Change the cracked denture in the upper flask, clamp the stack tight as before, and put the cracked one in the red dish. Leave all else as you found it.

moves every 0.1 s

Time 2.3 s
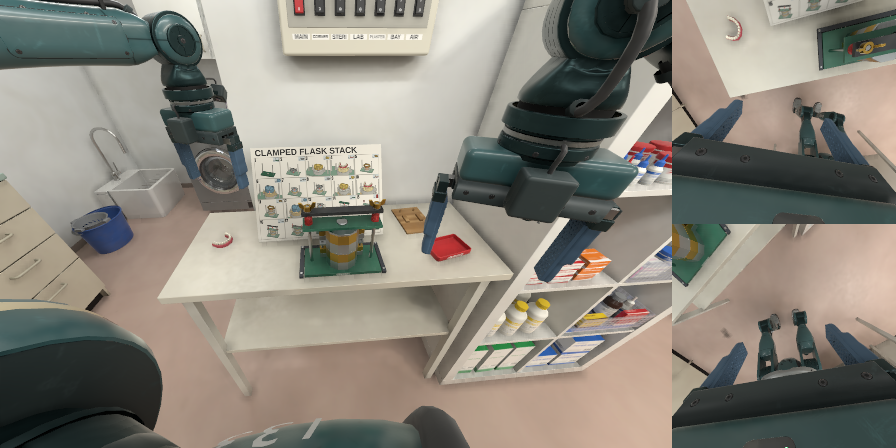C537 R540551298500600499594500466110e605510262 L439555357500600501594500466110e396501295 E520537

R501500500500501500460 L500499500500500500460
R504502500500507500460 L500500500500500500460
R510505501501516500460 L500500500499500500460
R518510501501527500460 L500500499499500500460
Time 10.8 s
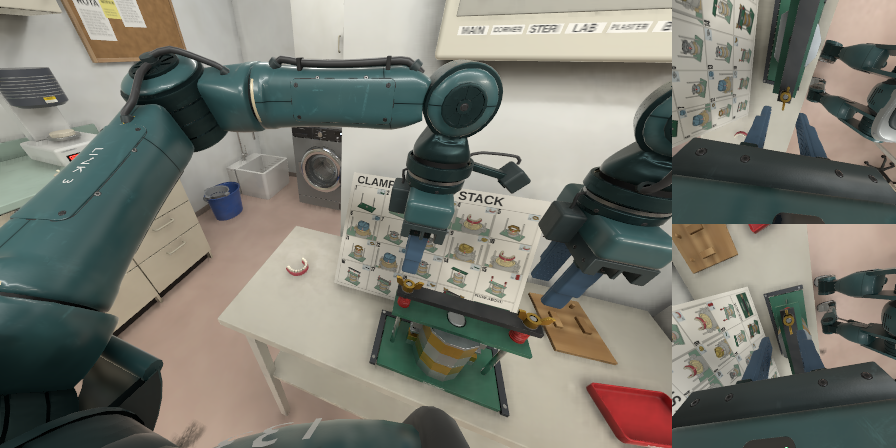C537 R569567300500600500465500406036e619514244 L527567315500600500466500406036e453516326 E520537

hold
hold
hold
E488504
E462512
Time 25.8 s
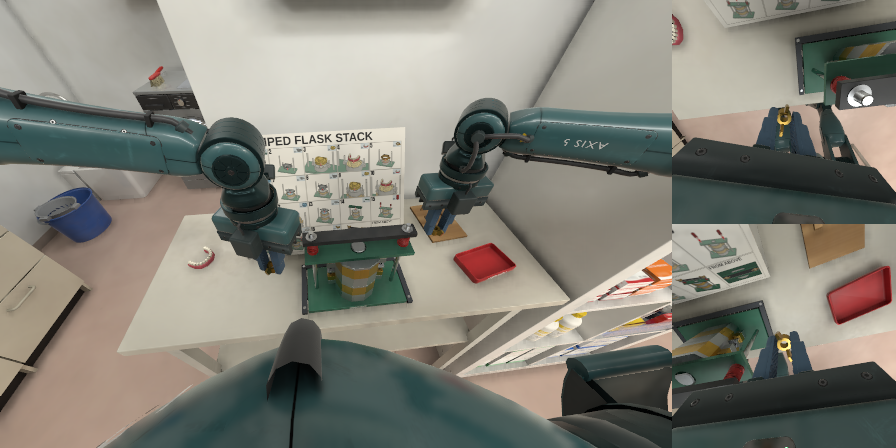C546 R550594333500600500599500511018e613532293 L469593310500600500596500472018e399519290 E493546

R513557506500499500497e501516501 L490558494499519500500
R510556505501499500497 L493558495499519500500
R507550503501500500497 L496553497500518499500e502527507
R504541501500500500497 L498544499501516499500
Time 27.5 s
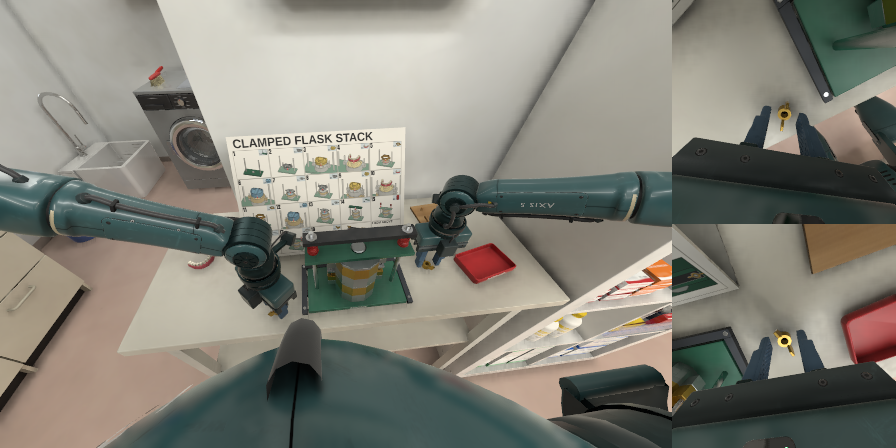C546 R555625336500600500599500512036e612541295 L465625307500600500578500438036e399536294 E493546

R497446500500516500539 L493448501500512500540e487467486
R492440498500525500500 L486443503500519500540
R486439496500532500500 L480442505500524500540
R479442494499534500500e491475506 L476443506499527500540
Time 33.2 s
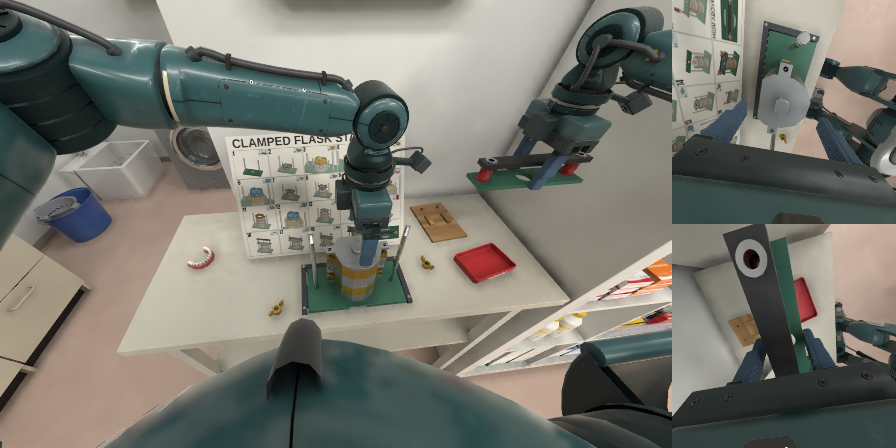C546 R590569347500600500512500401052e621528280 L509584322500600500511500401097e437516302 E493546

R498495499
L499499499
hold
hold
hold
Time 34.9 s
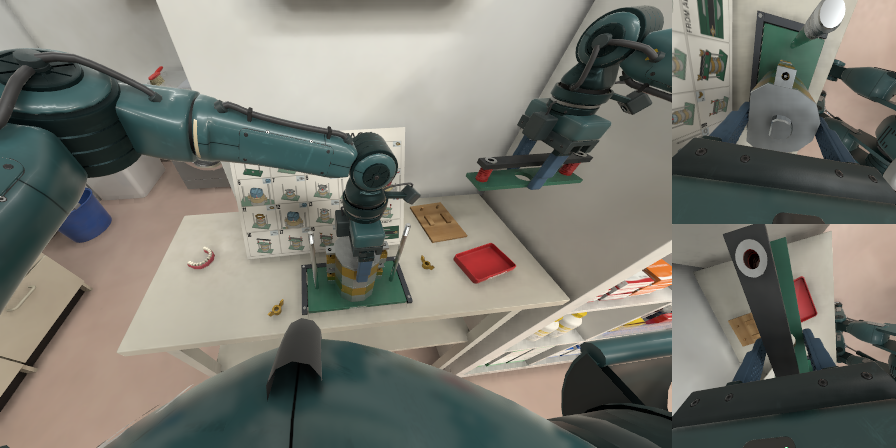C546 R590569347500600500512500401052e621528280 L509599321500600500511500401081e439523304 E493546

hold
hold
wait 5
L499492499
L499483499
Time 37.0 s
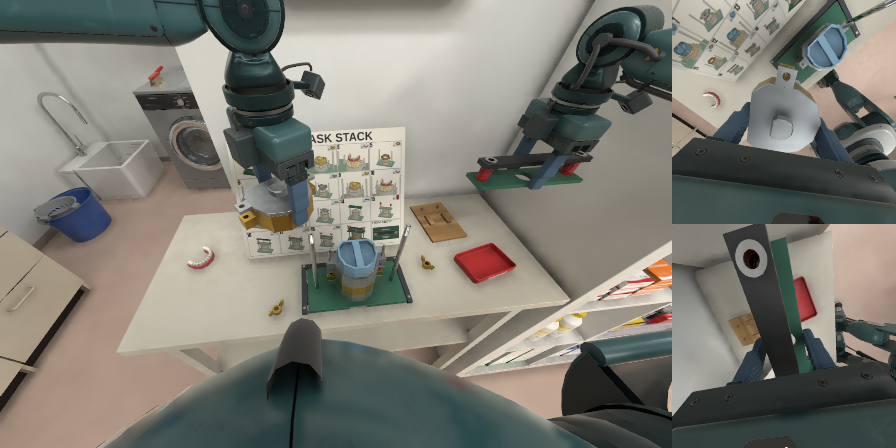C546 R590569347500600500512500401052e621528280 L475562318500600501569500428081e406503287 E493546

L450536494499479500500e460516482
L455540494500478500500e466518484
L460544494500478500500e470520486
L464547495500479500500e475521488
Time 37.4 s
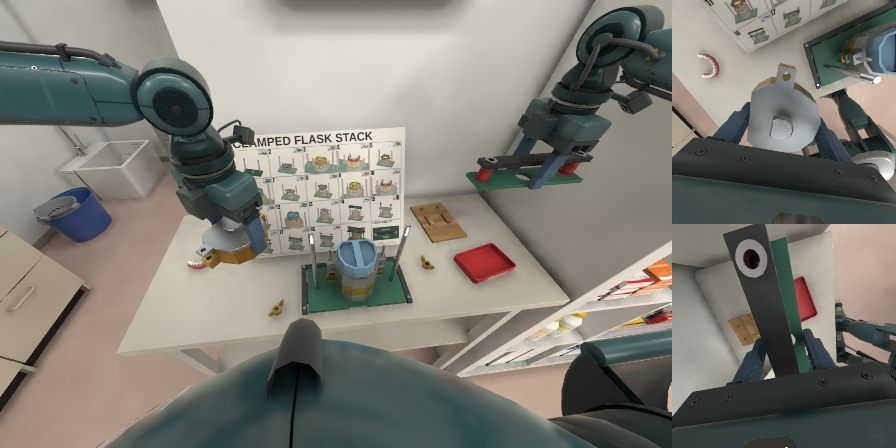C546 R590569347500600500512500401052e621528280 L455580316500600500589500454081e390511279 E493546

L469550496500479500500e481523492
L473552496500479500500e484524494
L478554497500479500500e490524499
L482554497500479500500e495524503
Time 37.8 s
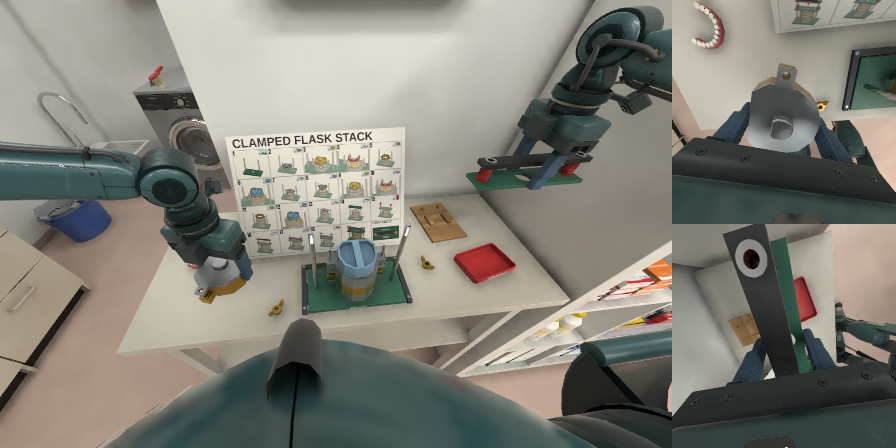C546 R590569347500600500512500401052e621528280 L443604314500600500599500485081e383522277 E493546

L488550498500480500500e499524506
L493543499500482500500e498531505
L497530500500488500500e499526504
L499517499501494500500
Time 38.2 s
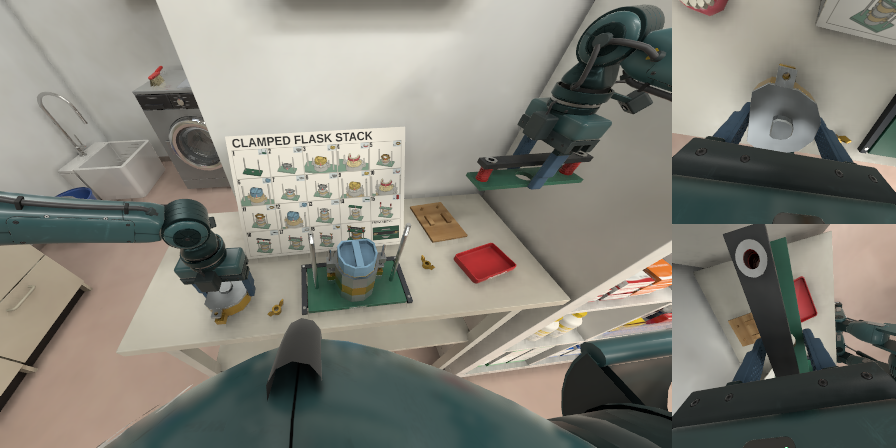C546 R590569347500600500512500401052e621528280 L439623314500600499599500510081e383534279 E493546

L500507499
L500502499500500500516
hold
hold
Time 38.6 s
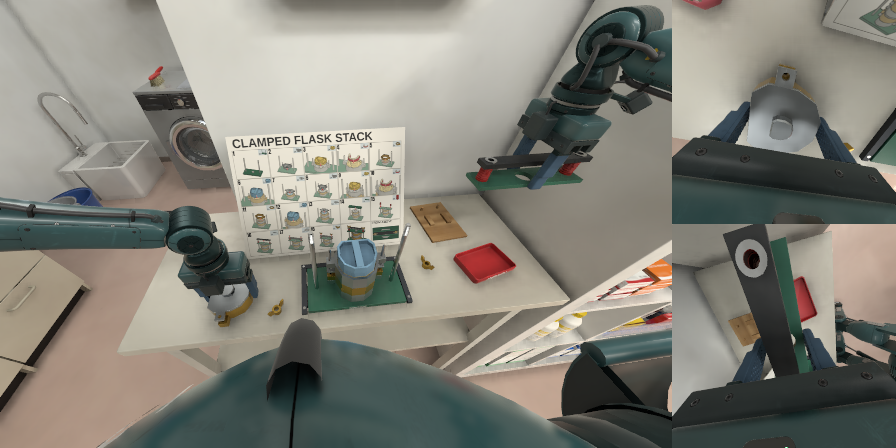C546 R590569347500600500512500401052e621528281 L439626314500600500599500512091e383535280 E493546

hold
hold
hold
L499489499
L500475499
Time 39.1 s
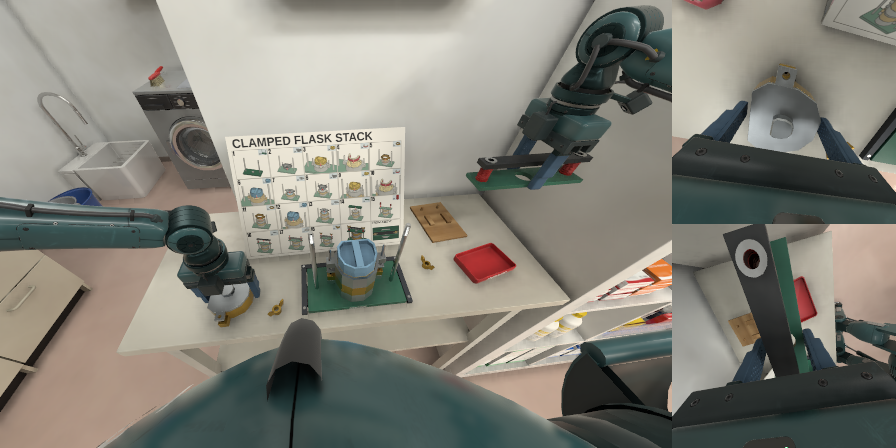C546 R590569347500600500512500401052e621528280 L439624314500600500599500512097e382534279 E493546

L501457500
L504445500e497474490
L511440501e504470495
L521441501500500501460
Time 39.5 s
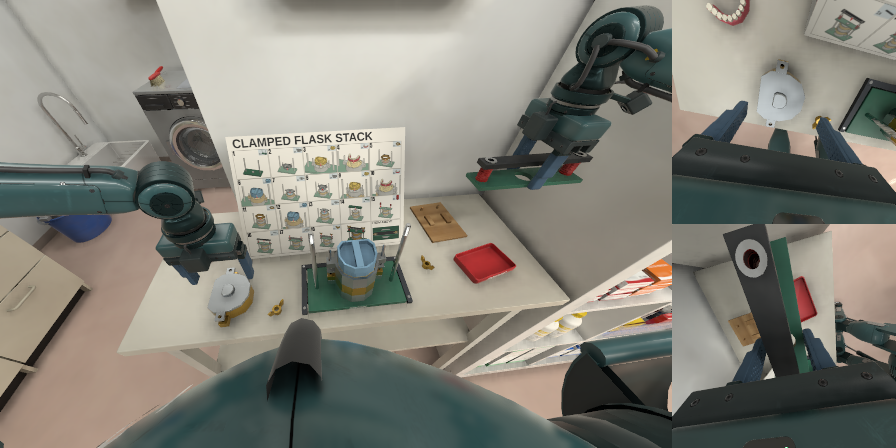C546 R590569347500600500512500401052e621528281 L442602314500600500599500512097e381524275 E493546

L530445502500500501460
L538450503500500500460
L544455504499500500460
L548459505499500500460e540473521
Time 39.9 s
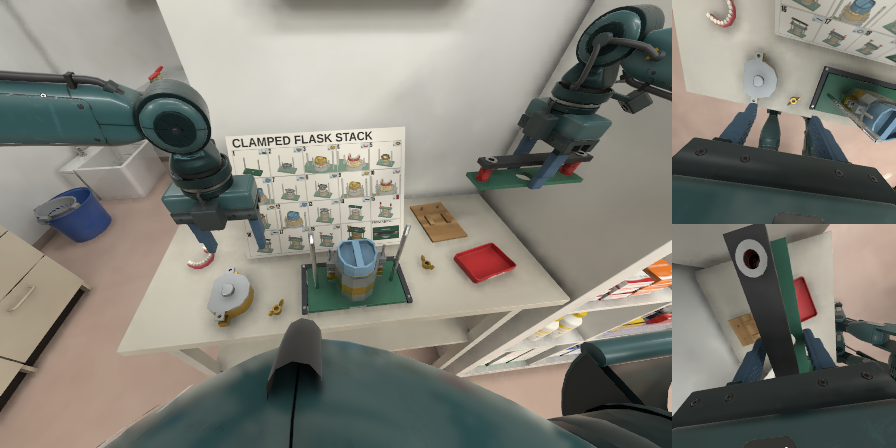C546 R590569347500600500512500401052e621527281 L455582316500600500599500512072e392513282 E493546

L552465505500500500463
L556471505
L559479506
L560487506e556490519
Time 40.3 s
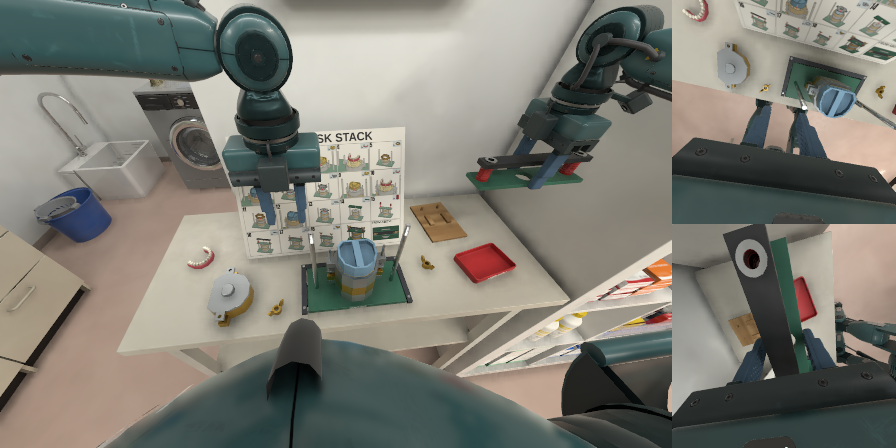C546 R590569347500600500512500401052e621528281 L479568318500600500599500512036e412505291 E493546

L560503505e557497517
L556519505501500500500
L543539504
L528552503
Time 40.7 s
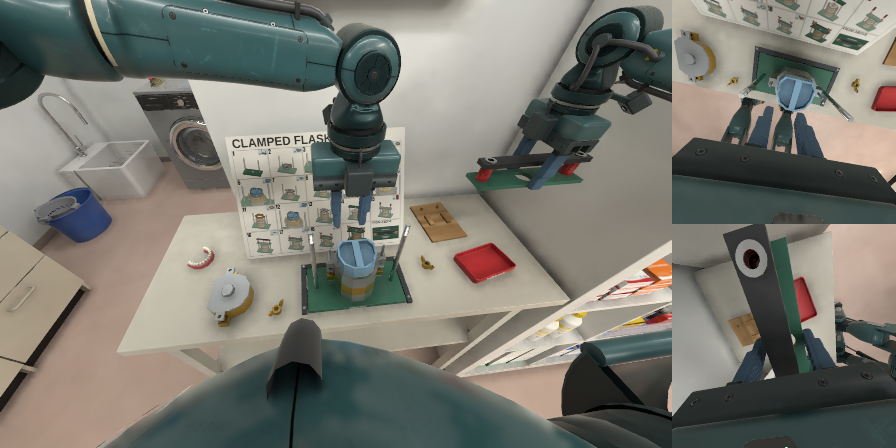C546 R590569347500600500512500401052e621528280 L505574321499600500599501512030e435507298 E493546

L513554502e516525512
R499496499 L503546501e507520508
L499533500e502514505
L498520499500500499476
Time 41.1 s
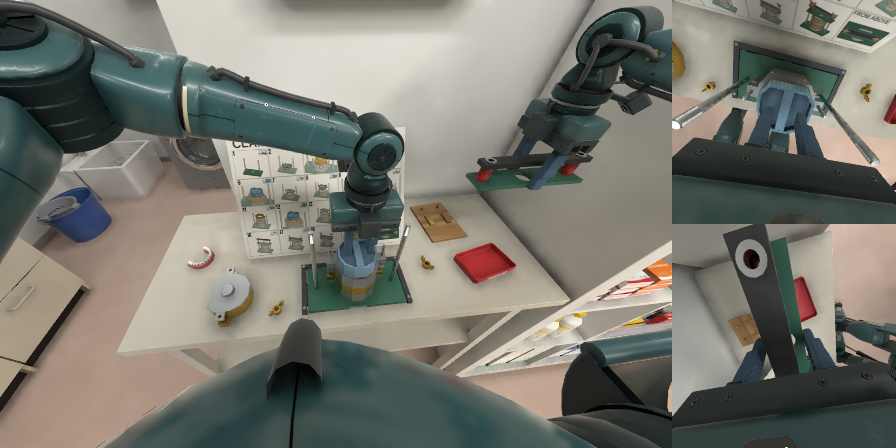C546 R590569347500600500512500401052e621528280 L509594321499600500599501512030e440516302 E493546

L499509499
L499503500
hold
hold
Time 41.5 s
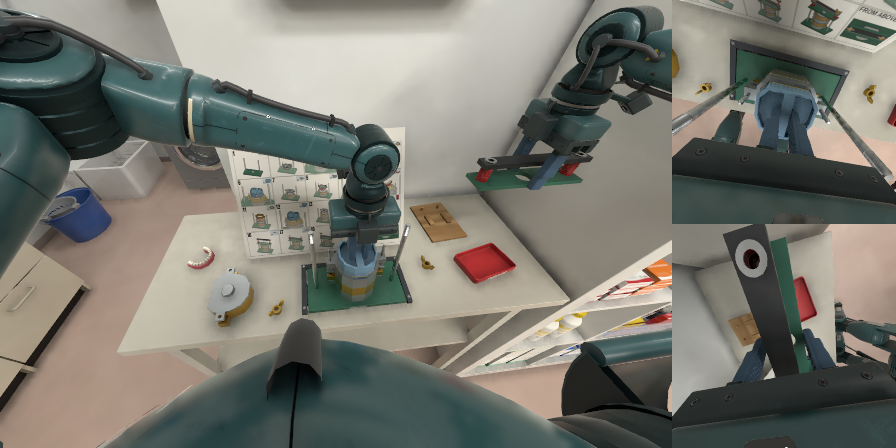C546 R590569347500600500512500401052e621528280 L509596321500600500599500512014e440518302 E493546

hold
hold
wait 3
L499492499
L499482499
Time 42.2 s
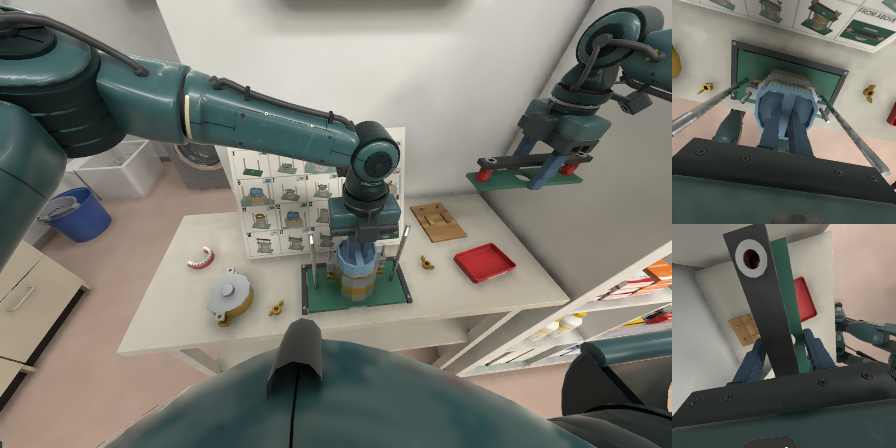C546 R590569347500600500512500401052e621528280 L509594321500600500599500512013e440517302 E493546

L499466500
L496454501
L485448502e484474488
L472448504
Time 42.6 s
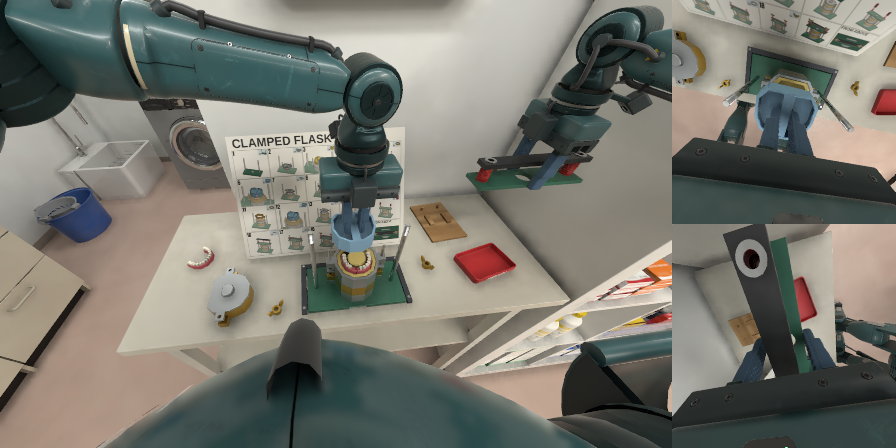C546 R590569347500600500512500401052e621528280 L504574322500600500599500512013e435509299 E493546

L461453506
L453462508
L447475509e458493485
L444491509e457499485
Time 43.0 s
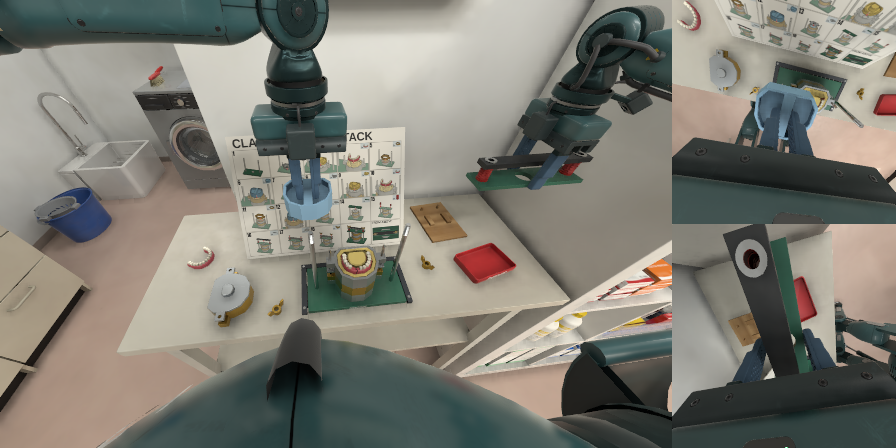C546 R590569347500600500512500401052e621528280 L484561326500600500599500512013e419504292 E493546

L449514508
L456535507
L468550506
L478555504e483525502
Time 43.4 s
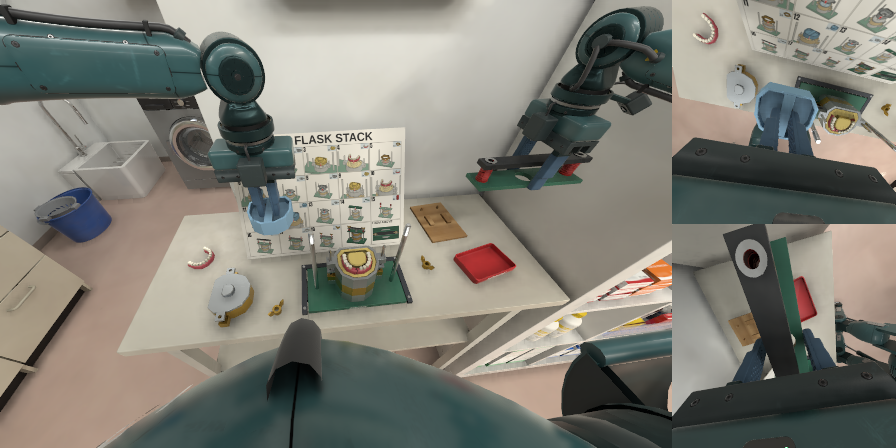C546 R590569347500600500512500401052e621528280 L467577329500600500599500512013e404511290 E493546

L485559502e490525505
L490559501e495526507
L494560500e499528509
L497560500e501529509
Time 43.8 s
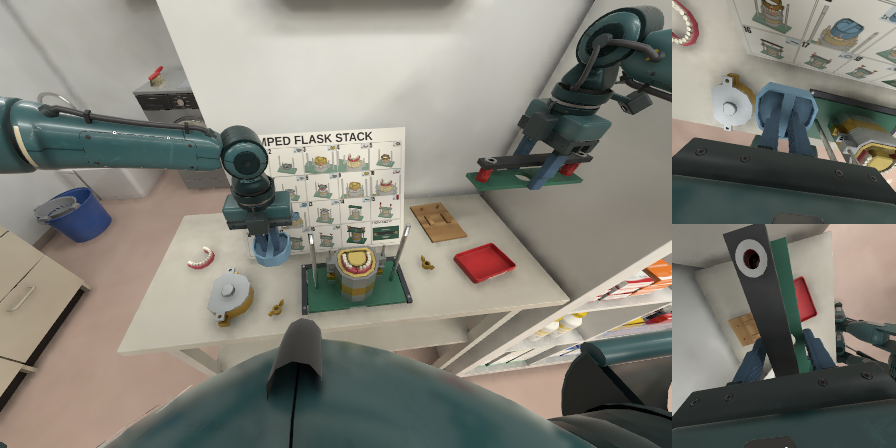C546 R590569347500600500512500401052e621528280 L463604329499600500599501512013e402523293 E493546

L499554499e505526509
L500545499500500499500e505522507
L500532500
L500520500
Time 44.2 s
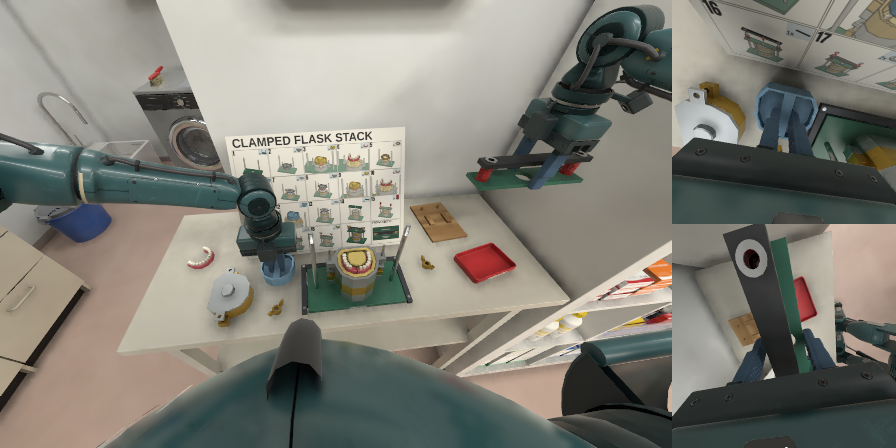C546 R590569347500600500512500401052e621528280 L463622329500600499599500512013e404533296 E493546

L499509500501500500500
L499502499501500500517
hold
hold
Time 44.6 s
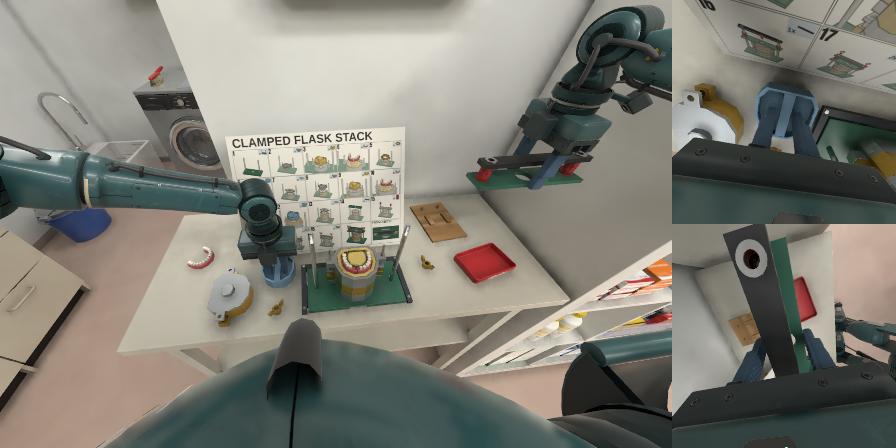C546 R590569347500600500512500401052e621528280 L463623329500600500599500512029e404534296 E493546

hold
hold
hold
L500489500
L500477500
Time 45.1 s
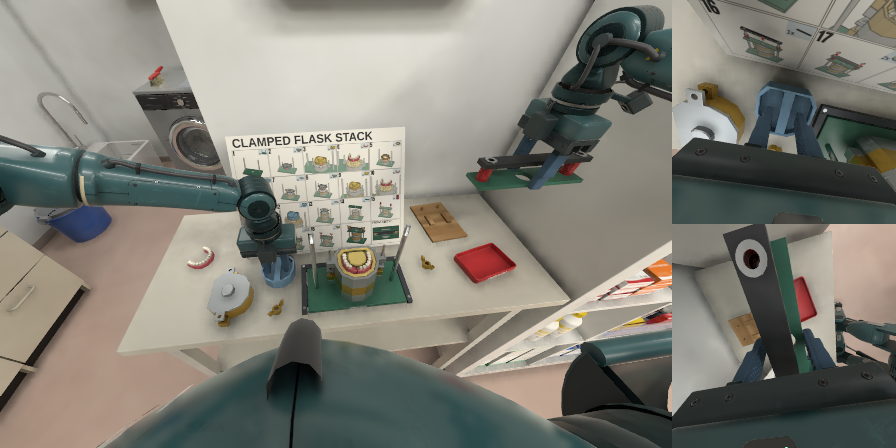C546 R590569347500600500512500401052e621528280 L463620329500600500599500512030e404533296 E493546

L501461499
L503450498500500500540e497473493
L509443498500500500540e502469494
L516443497500500500539e508471496
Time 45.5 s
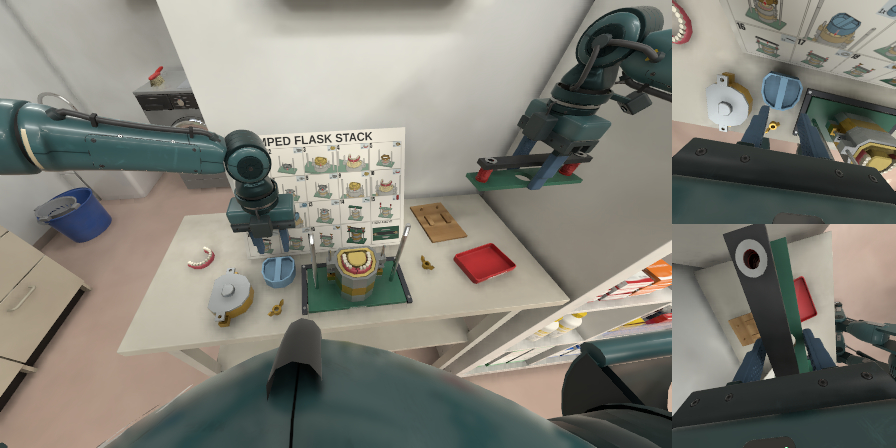C546 R590569347500600500512500401052e621528280 L466598329500600501599500512045e402523293 E493546

L524446496e516474500
L531451495e523476503
L538457494e530478505
L544463493500500501500
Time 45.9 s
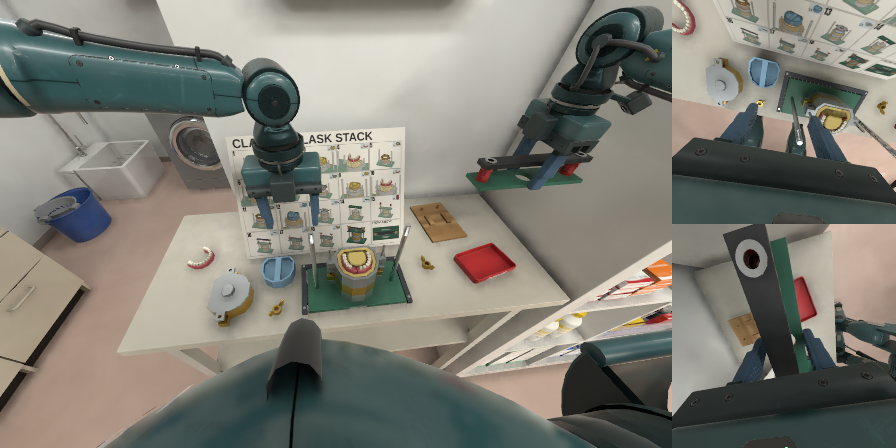C546 R590569347500600500512500401052e621527280 L480577327500600500599500512070e411512294 E493546

L550472492
L553484491
L550504492e544500510
L544523493e540508510
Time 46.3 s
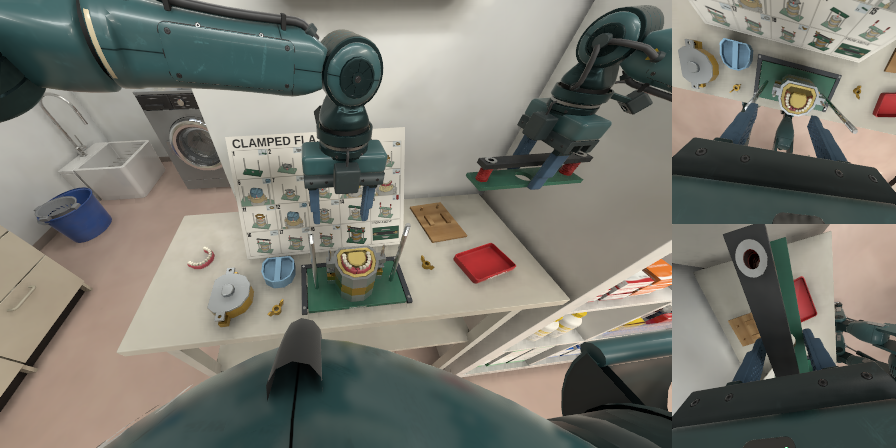C546 R590569347500600500512500401052e621528280 L500573324499600500599501512070e430509298 E493546

L529542495e528518510
L515553497e516525510
L505550499500500499500e508524509
L500540499
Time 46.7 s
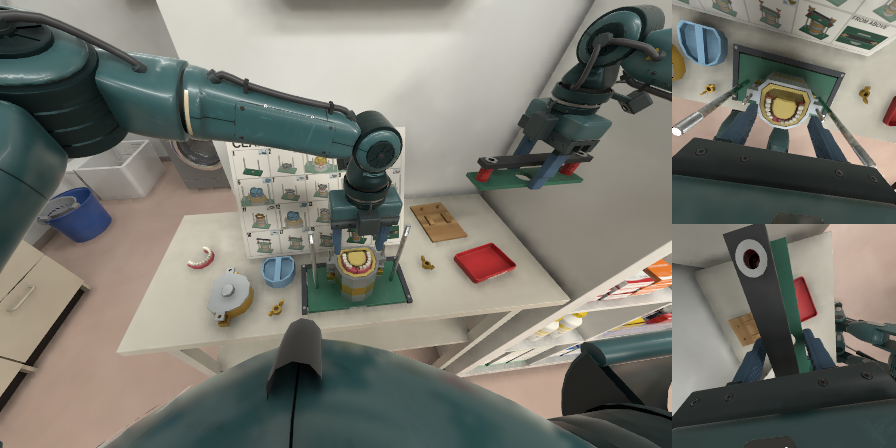C546 R590569347500600500512500401052e621528280 L509593323499600500599501512070e440517302 E493546

L499528499
L499517499500500499485
L499508500
L499502500
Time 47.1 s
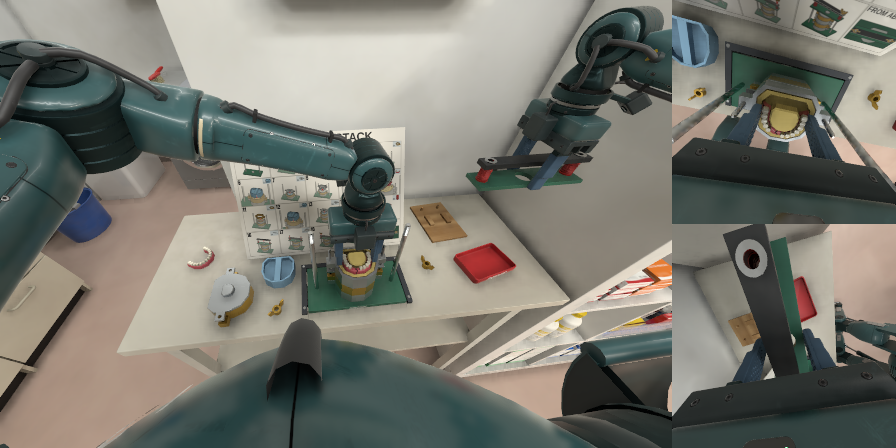C546 R590569347500600500512500401052e621528280 L509601323500600500599500512061e440522304 E493546

hold
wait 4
L500492500
L500482500
L500467499
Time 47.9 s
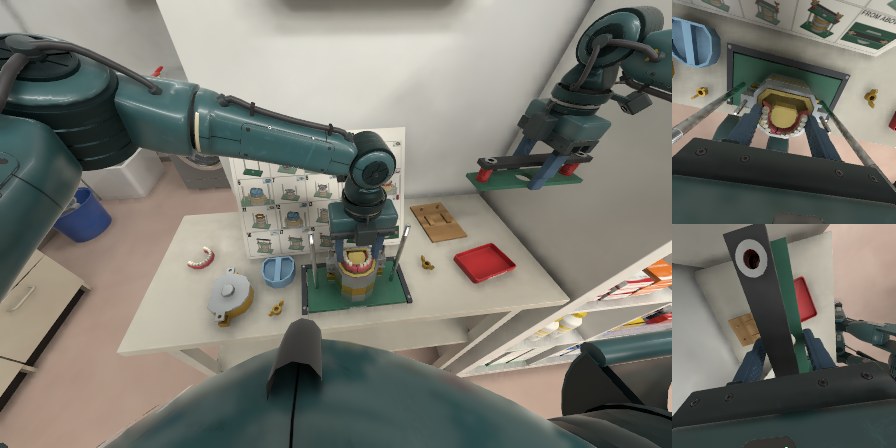C546 R590569347500600500512500401052e621528280 L509598323500600500599500512060e439521303 E493546

L502455499500502501500e499477492
L510448499500508501500e508475491
L521447498500512500500e518480492
L534453498500514500500e531486493
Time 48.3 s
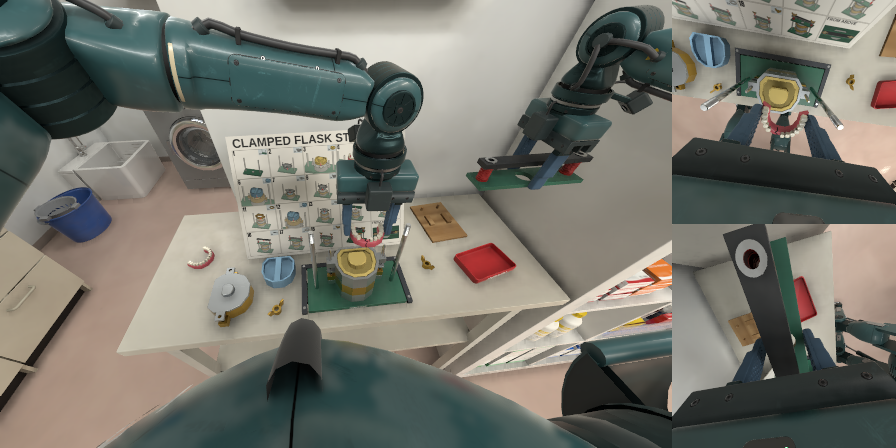C546 R590569347500600500512500401052e621528280 L512580323500600500600500505060e442511300 E493546

L545463497500515500500e545493493
L554480497500515500500e555503491
L556496496501514500500e557516492
L539504497501509499500e537532501
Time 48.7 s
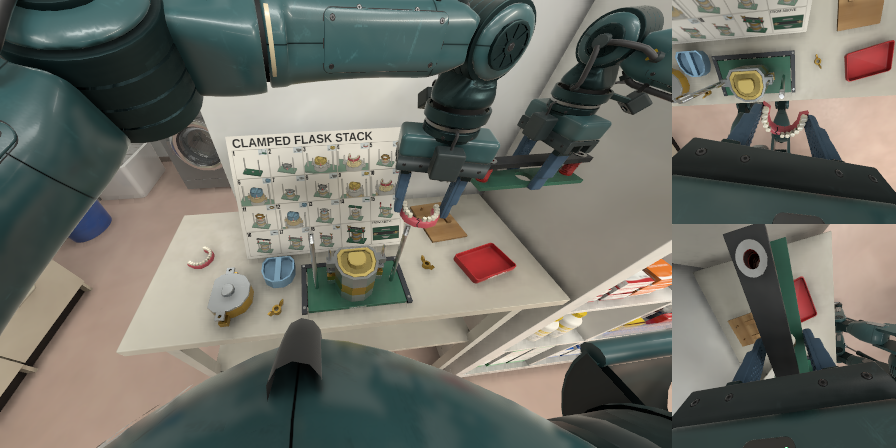C546 R590569347500600500512500401052e621527280 L532566322499600499599500483060e464512297 E493546

L515503499e513525505
hold
L499500500
hold
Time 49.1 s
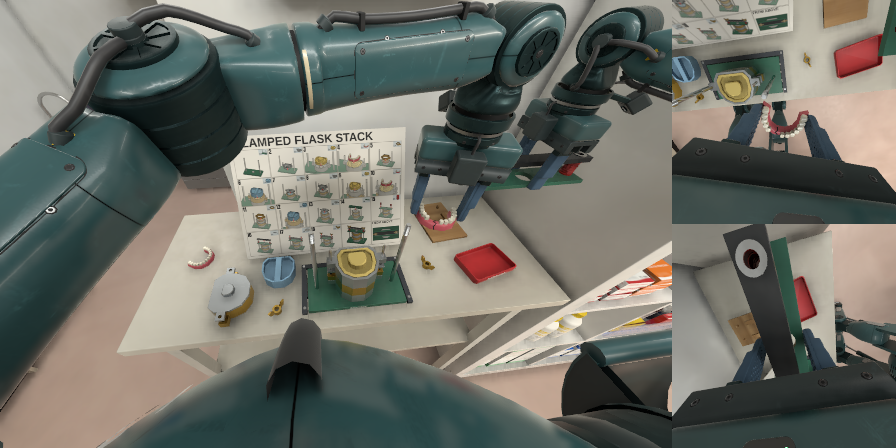C546 R590569347500600500512500401052e621528280 L539568321500600500598500478060e468519298 E493546

hold
hold
hold
L488499498500499500500
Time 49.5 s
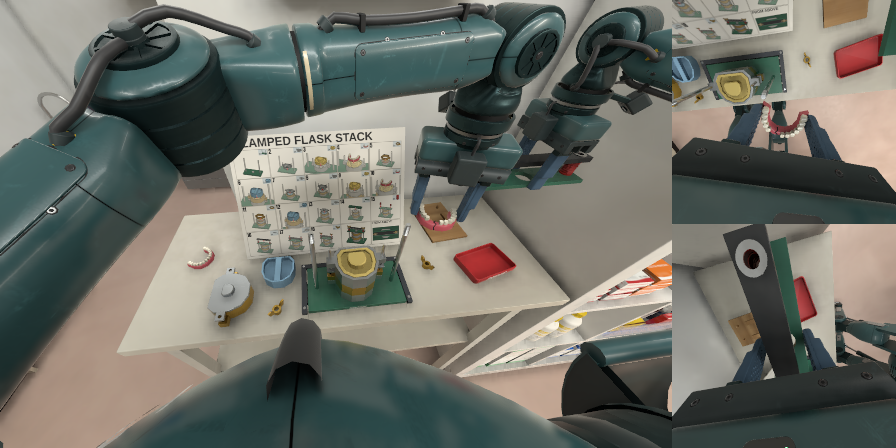C546 R590569347500600500512500401052e621528280 L539568321500600500598500478060e468519298 E493546

L474498496500497500500
L456497495500493500500
L443497493500491501500e442492508
L436498491500490501500e435492504
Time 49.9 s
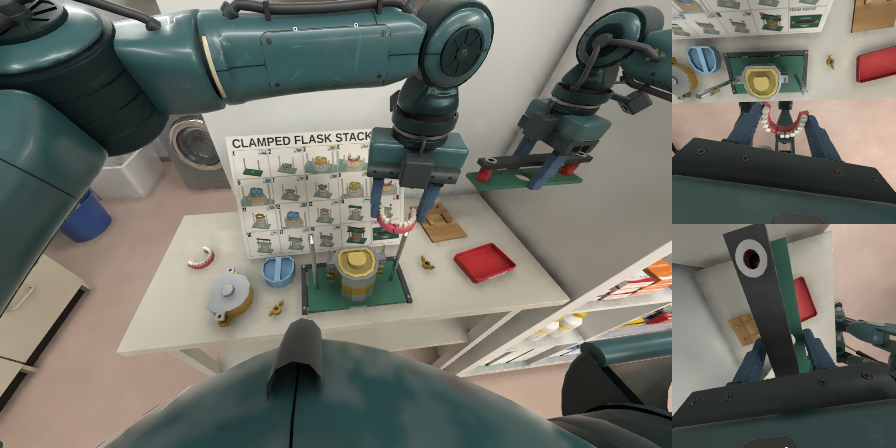C546 R590569347500600500512500401052e621528280 L519567319500600501599500488060e449516301 E493546

L435500491499490500500e435495499
L435502491499490500500
L434503492499490501500
L435505492499490501500
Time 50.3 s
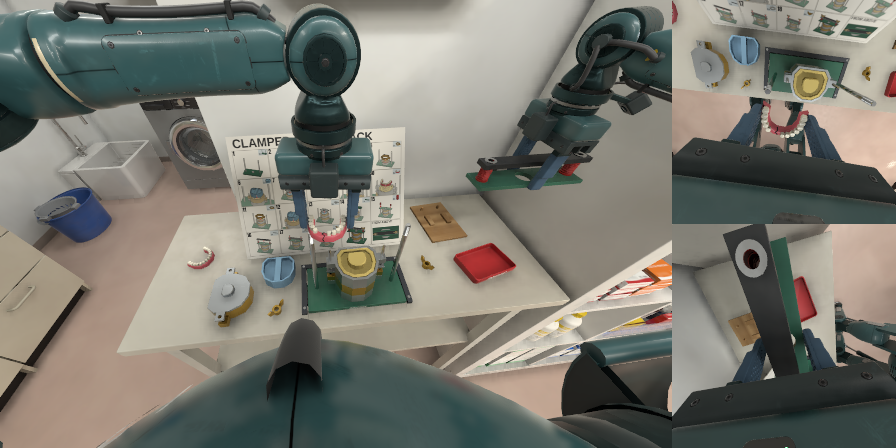C546 R590569347500600500512500401052e621528280 L491568315500600500600500503060e421516299 E493546

L436507491500489501500
L435509491500489501500e442507473
L436511492499490500500e445509468
L437514492499490500500e448514465
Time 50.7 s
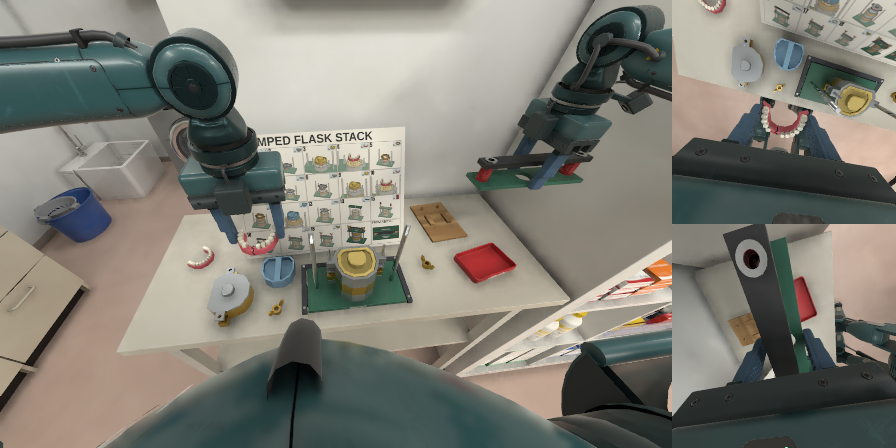C546 R590569347500600500512500401052e621528280 L464572312501600500598499518060e396519288 E493546

L438518492500490500500e452516461
L439522492500490501500
L442524493500490501500
L444529493500490500500
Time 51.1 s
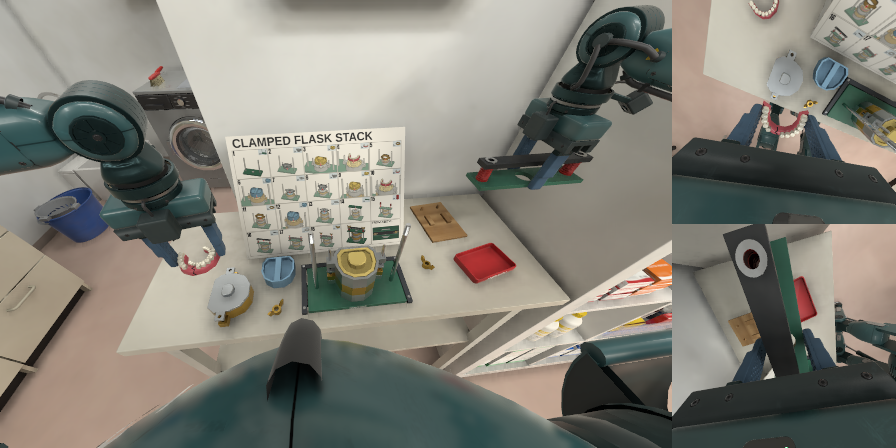C546 R590569347500600500512500401052e621528280 L438583309500600500594500533060e376528270 E493546

L447534493500490500500
L452540494500490500500
L457545495500490500500
L464551496500490500500e491515475
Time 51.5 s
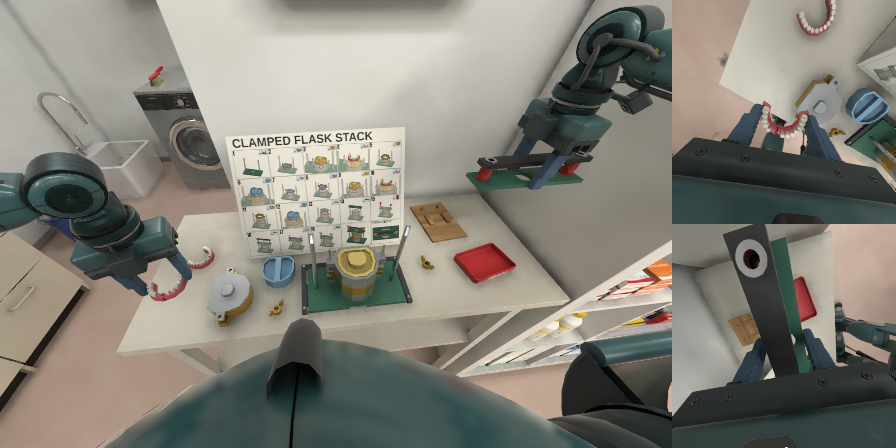C546 R590569347500600500512500401052e621528280 L420598306500600500589500545060e367538253 E493546

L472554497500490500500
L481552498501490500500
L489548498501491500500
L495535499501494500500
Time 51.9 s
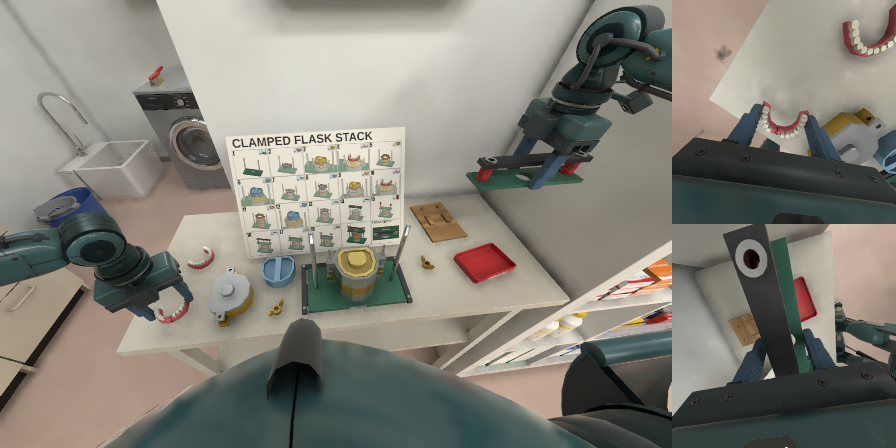C546 R590569347500600500512500401052e621528280 L410621305500600500582500557060e366543249 E493546

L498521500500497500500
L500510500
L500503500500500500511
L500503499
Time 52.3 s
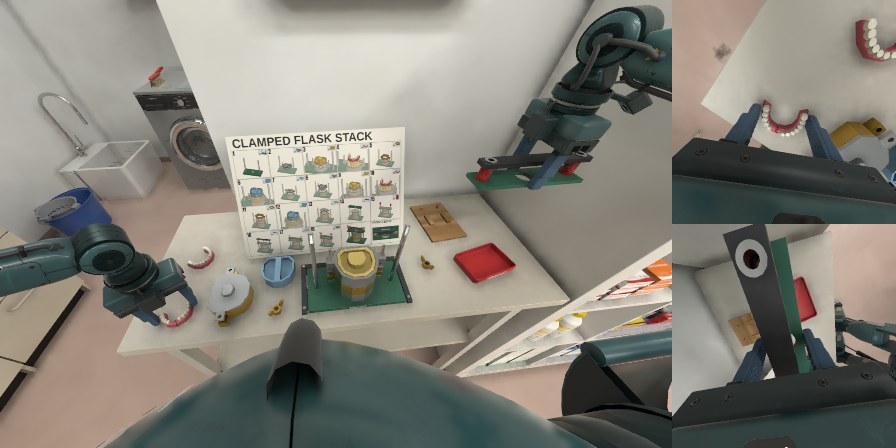C546 R590569347500600500512500401052e621528280 L410627305499600500580501559068e366545250 E493546

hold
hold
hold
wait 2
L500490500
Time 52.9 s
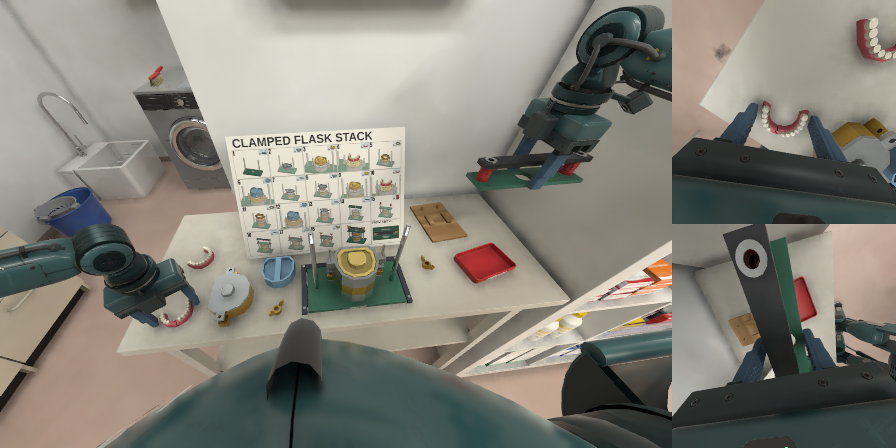C546 R590569347500600500512500401052e621528280 L410627305500600500580500559071e366545250 E493546

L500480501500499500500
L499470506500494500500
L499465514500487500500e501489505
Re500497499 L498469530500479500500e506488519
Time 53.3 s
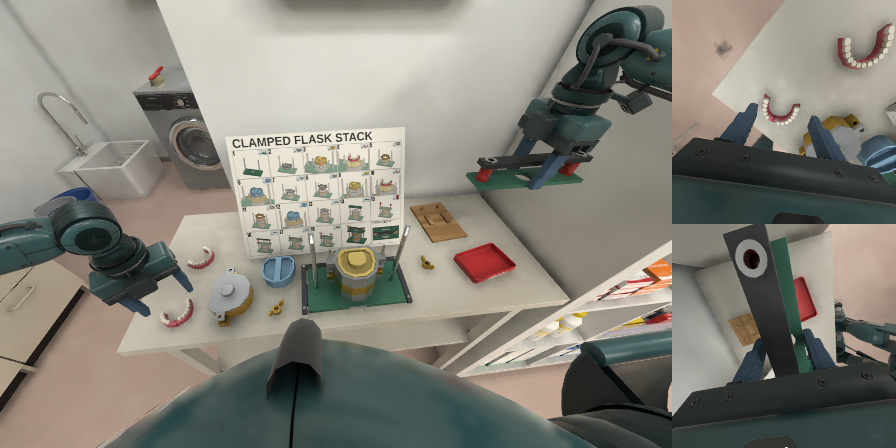C546 R590569347500600500512500401052e621528280 L410615308500600500574500567071e366542250 E493546

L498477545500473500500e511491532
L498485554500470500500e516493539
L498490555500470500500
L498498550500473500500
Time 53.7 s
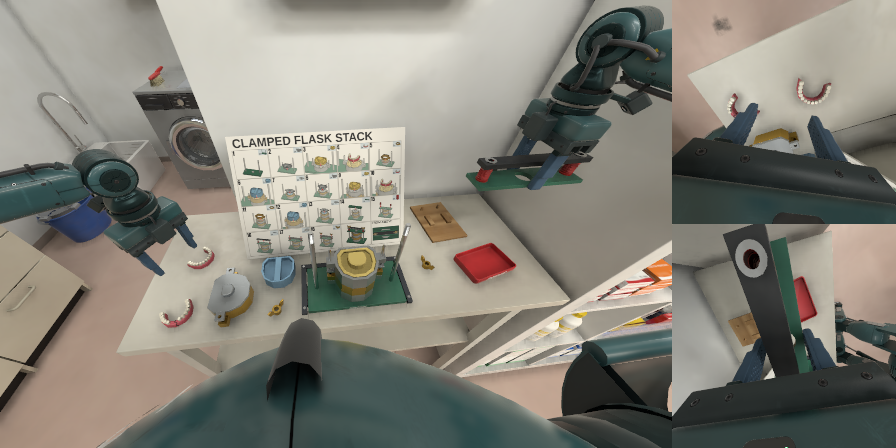C546 R590569347500600500512500401052e621527280 L409608330500600500540500592071e372539265 E493546

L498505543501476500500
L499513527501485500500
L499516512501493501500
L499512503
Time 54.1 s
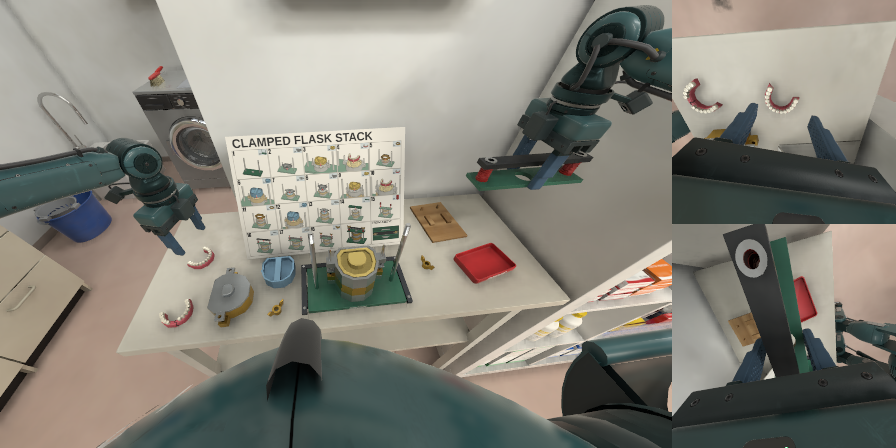C546 R590569347500600500512500401052e621527280 L409612342500600500517500599071e379541275 E493546

hold
L499501499500500500500
hold
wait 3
L498507499500508499500
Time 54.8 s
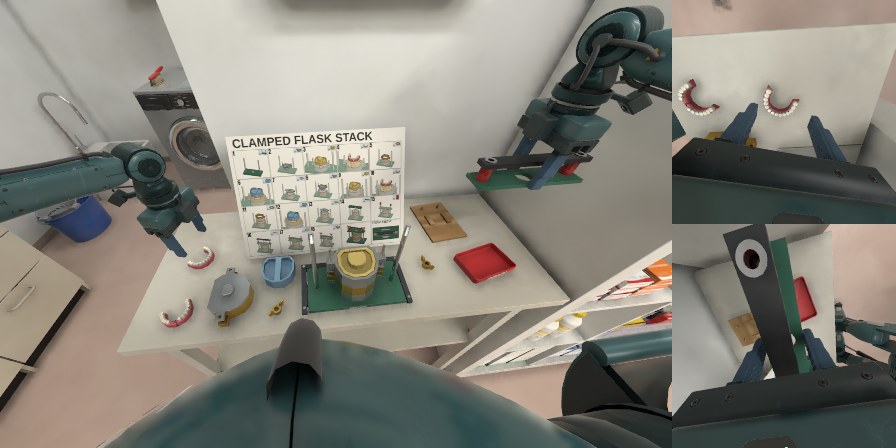C546 R590569347500600500512500401052e621527280 L409613342499600500516500599071e379542275 E493546

L497515498500516499500
L497523497501516500500
L498527497501512500500
L499523498500507500500
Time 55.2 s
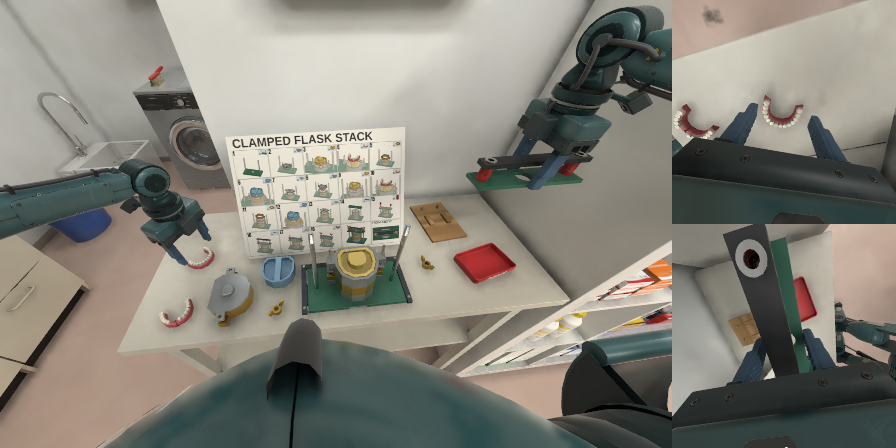C546 R590569347500600500512500401052e621527280 L408622342500600500536500593071e379546275 E493546

L500517500e504504505
L500508500
hold
hold
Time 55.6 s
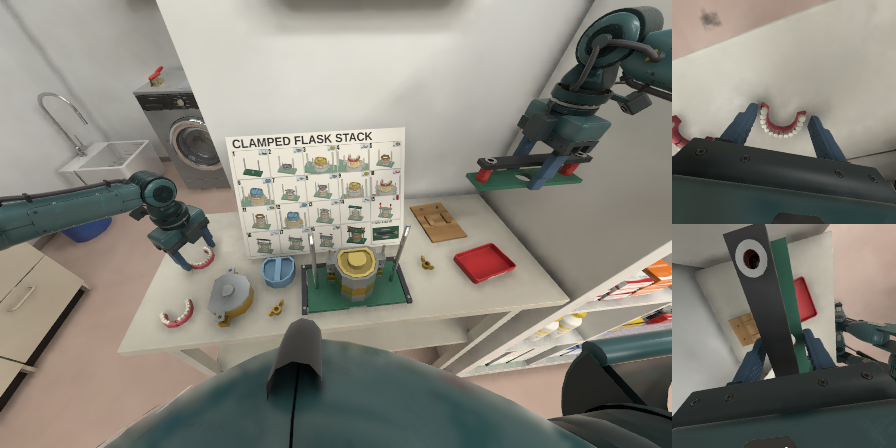C546 R590569347500600500512500401052e621527280 L407627342500600500539500592071e379547276 E493546

L499500500500500500485
hold
L500500499
hold
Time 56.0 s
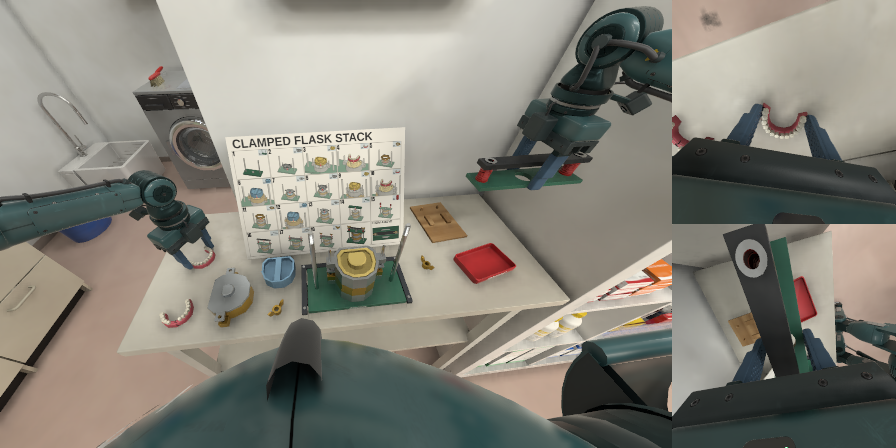C546 R590569347500600500512500401052e621527280 L407627342500600500539500592061e380547276 E493546

hold
hold
L500500500500500500495
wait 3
L499490499
